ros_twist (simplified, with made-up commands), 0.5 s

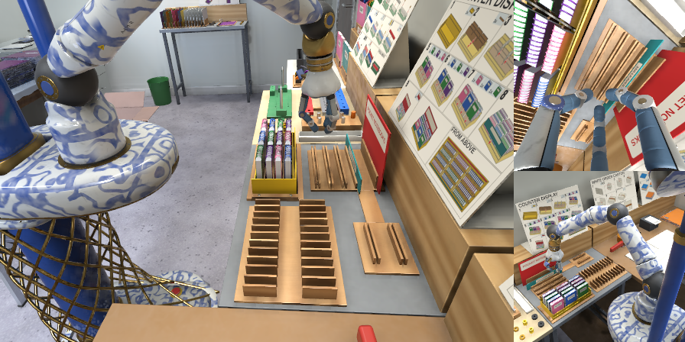R 600 130 143, 10 0 -99, 99 -3 10, 23, tips 0 -19 147, 17 10 147, -16 10 146. Base. Camera 498 -624 507, -9 83 -55, 100 6 -6

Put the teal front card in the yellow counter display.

twist: {linear: {x: 0.166, y: 0.057, z: -0.089}, angular: {x: -0.01, y: -0.09, z: 0.00}}
gripper: {position: 0.022}
thumb: {thumb_x: 0.000, thumb_y: 0.000, thumb_z: 0.000}
index: {index_x: 0.000, index_y: 0.000, index_z: 0.000}
middle: {middle_x: 0.000, middle_y: 0.000, middle_z: 0.000}
cmd_vel: {linear: {x: 0.000, y: 0.000}, angular: {z: 0.000}}
